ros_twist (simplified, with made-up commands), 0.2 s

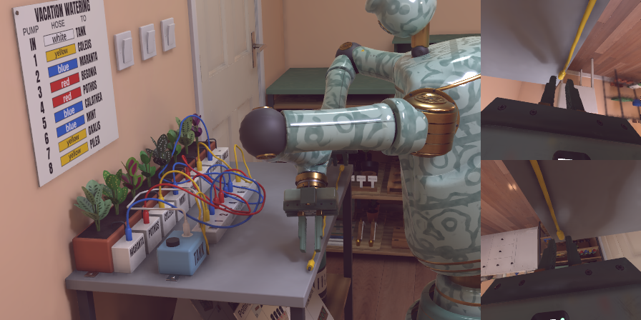R 353 -339 36, -1 -66 -75, 100 4 -5, 19. L 341 256 38, -7 67 -74, -100 -4 6, 19. Base. Camera 106 1557 632, 26 -92 -29, -96 -26 -6

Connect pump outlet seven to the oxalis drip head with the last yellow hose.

right_twist: {linear: {x: 0.001, y: -0.048, z: -0.049}, angular: {x: -0.04, y: 0.00, z: -0.07}}
right_gripper: {position: 0.019}
left_twist: {linear: {x: -0.008, y: 0.050, z: -0.046}, angular: {x: 0.03, y: 0.05, z: 0.03}}
left_gripper: {position: 0.019}
cmd_vel: {linear: {x: 0.000, y: 0.000}, angular: {z: 0.00}}
